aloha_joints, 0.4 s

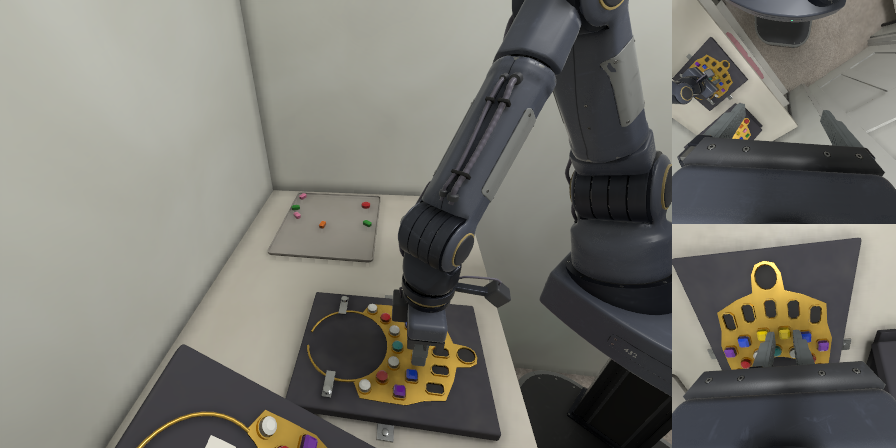R joints -1 30 -15 107 -19 41 51, 433 -296 50, 0 0 -100, 76 65 0, 25. L joints -42 24 5 54 -17 115 42, 376 31 467, 0 0 -100, 0 100 0, 110. Torso joints 504. Base. Camera 722 -117 518, -50 -65 -57, -77 64 -5
[-0.738, 0.425, 0.089, 0.948, -0.302, 2.015, 0.726, 1.00, -0.013, 0.522, -0.270, 1.876, -0.326, 0.708, 0.885, 0.23, 0.504, 0.000, 0.000, 0.000]

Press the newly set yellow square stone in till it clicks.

[-0.737, 0.425, 0.089, 0.949, -0.302, 2.015, 0.727, 1.00, -0.007, 0.541, -0.272, 1.879, -0.327, 0.686, 0.885, 0.23, 0.504, 0.000, 0.000, 0.000]
